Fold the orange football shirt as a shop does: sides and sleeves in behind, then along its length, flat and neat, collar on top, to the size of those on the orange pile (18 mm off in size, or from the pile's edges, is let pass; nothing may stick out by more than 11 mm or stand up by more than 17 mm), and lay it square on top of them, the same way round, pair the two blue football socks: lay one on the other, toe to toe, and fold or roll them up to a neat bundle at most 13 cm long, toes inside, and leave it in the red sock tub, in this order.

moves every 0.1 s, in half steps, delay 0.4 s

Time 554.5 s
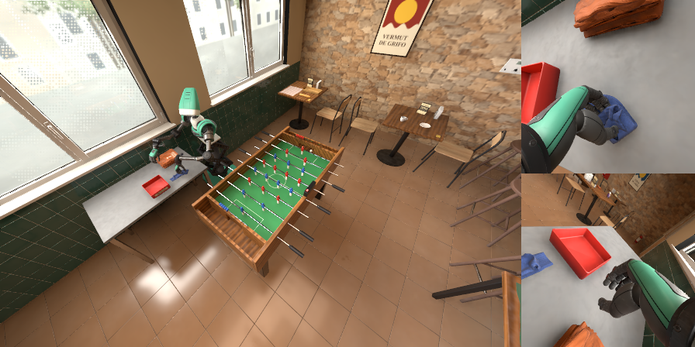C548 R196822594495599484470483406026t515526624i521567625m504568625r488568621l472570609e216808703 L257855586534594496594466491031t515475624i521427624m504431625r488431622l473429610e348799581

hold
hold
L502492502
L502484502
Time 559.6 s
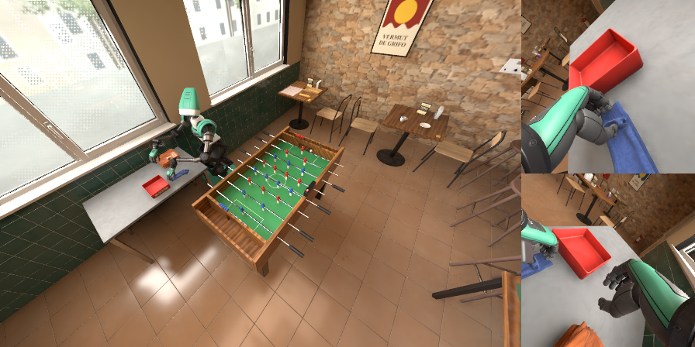C548 R196822594495599484470483406026t515526624i521567625m504568625r488568621l472570609e216808703 L233855563499600499564502577033t515477624i521428625m504428625r487427622l472425609e337807586

hold
L500502500
L500504500
L500504500
L500504500
L502506500
hold
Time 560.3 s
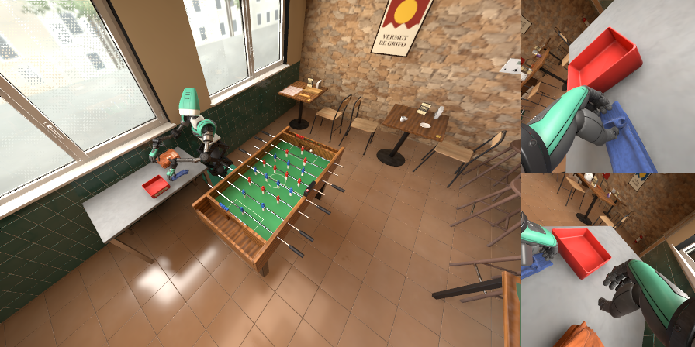C548 R196822594495599484470483406026t515526624i521567625m504568625r488568621l472570609e216808703 L233856563498600499564502577035t515478625i521428625m504428625r487427622l472425609e337807586

hold
L500504500
Lt500501499
L500506500
Lt501502500
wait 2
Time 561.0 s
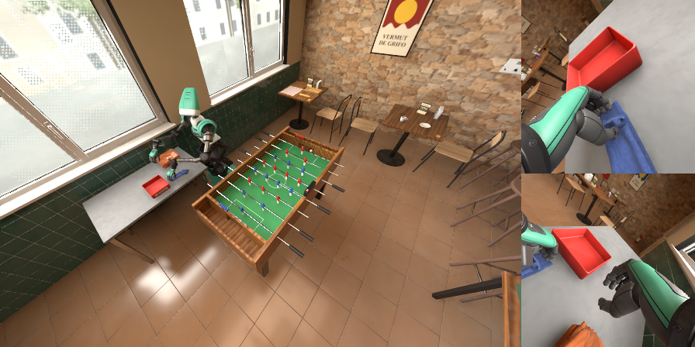C548 R196822594495599484470483406026t515526624i521567625m504568625r488568621l472570609e216808703 L233857563498600499564502577035t515478625i521428625m504428625r487427622l472425609e336807586

L502504502t500497500i500504500m500505500r500505500l500505500
L504504504
L504504504t500496500i500504500m500505500r500505500l500505500
L504504504i500504500m500505500r500505500l501505500
L506504504t500498501i500504500m500505500r500505500l501505500
L506504504t501497501i500504500m500505500r500505500l500505500
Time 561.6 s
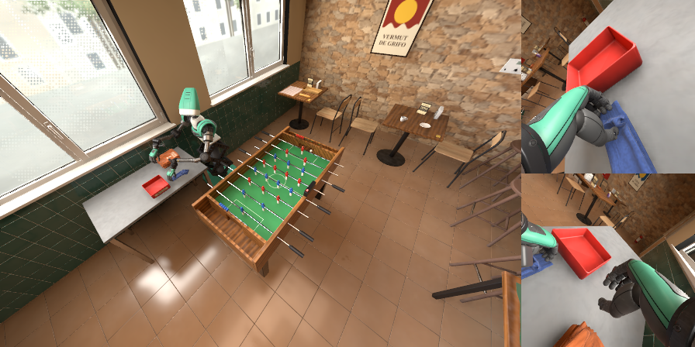C548 R196822594495599484470483406026t515526624i521567625m504568625r488568621l472570609e216808703 L233857563498600499564502577031t515477624i521431625m504431625r487431622l472428609e337807586

L504504504t501497501i500504500m500505500r500505500l500505500
L504504504t500496500i500504500m500505500r500505500l500505500
L506506504t500496500i500504500m500505500r500505500l500506500
L506506504t500495500i500504500m500505500r500506500l500506500
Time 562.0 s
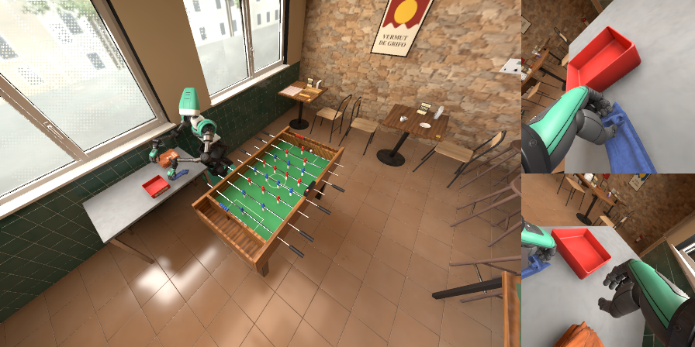C548 R196822594495599484470483406026t515526624i521567625m504568625r488568621l472570609e216808703 L234857564498600499564502577021t515473624i521435625m504437625r487437622l473434609e338808587

L506504504i500504500m500505500r500506500l500506500
L506504504t500496500i500505500m500505500r500506500l500506500
Lt500495500i500505500m500506500r500506500l500506500
Lt500495500i500505500m500506500r500506500l500506500
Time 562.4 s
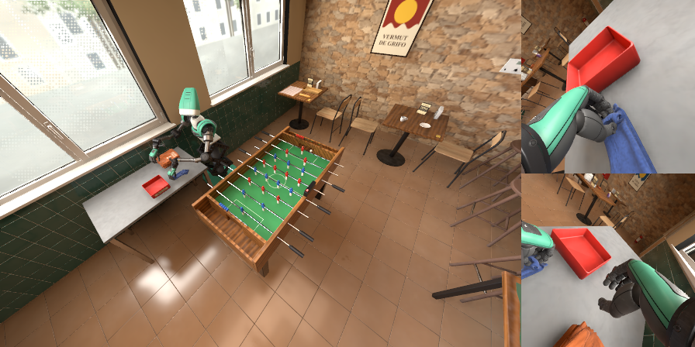C548 R196822595495599484470483406026t515526624i521567625m504568625r488568621l472570609e216808703 L235857565498600499564502577012t515468624i521440625m504442625r487443622l472441609e338808587

Lt500495500i500506500m500506499r500505500l501505500
L502506502t500497500i500507500m500507499
Lt500498499i500508498m500504498
Lt501489497m500505498
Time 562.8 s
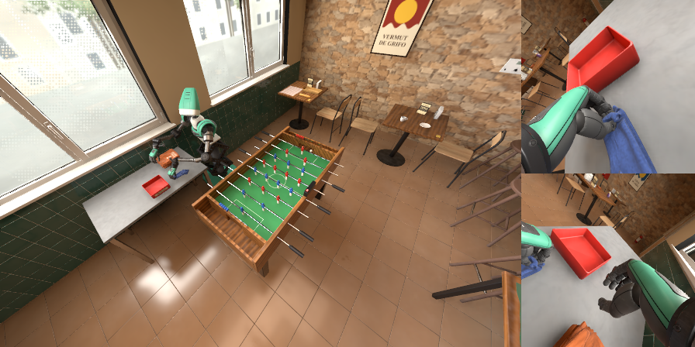C548 R196822594495599484470483406026t515526624i521567625m504568625r488568621l472570609e216808703 L235857565498600499564502577004t515465625i521444626m504447627r487450622l472448610e339808587

Lt503471489i499514494m501509495
Lt506457479i498520490m501513493
Lt507453475i497523488m501514492
Li497523488
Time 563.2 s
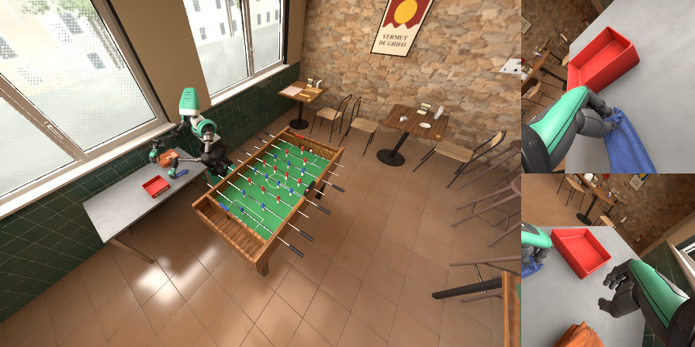C548 R196822594495599484470483406026t515526624i521567625m504568625r488568621l472570609e216808703 L235856565498600498564502577002t514467626i521450626m504449627r487453622l473451610e339808587

hold
L500500500i497525487m500516491
L502498500t506455474
L504496502498502500500i497526487
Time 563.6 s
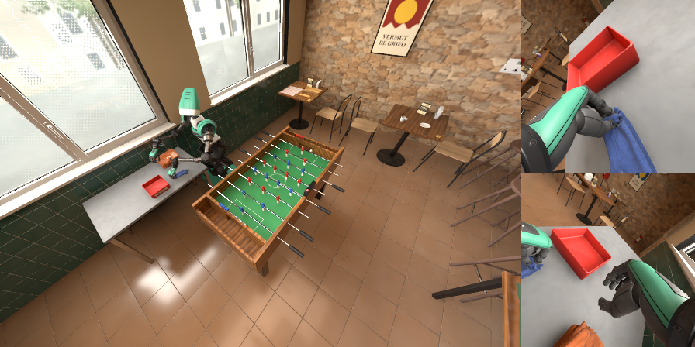C548 R196822595495599484470483406026t515526624i521567625m504568625r488568621l472570609e216808703 L235856566498600498564502577001t515464625i522448626m506448627r487453622l473451610e339808587

L506488506498504502500
L508480508498504502500t506456475
L507474510496506502500
L509472512496508504500
